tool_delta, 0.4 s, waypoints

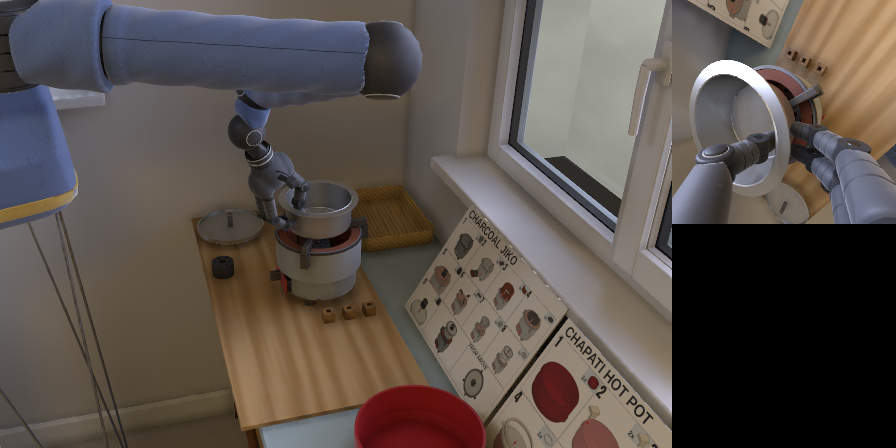R -94 842 1513, 32 90 29, -67 43 -60, 12, tips 0 -17 176, 15 18 178, -15 18 177. Camera 1847, 0 50 87, 100 -1 0

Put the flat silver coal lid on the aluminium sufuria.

R492488440498499499535t500482501i500516500m500515501
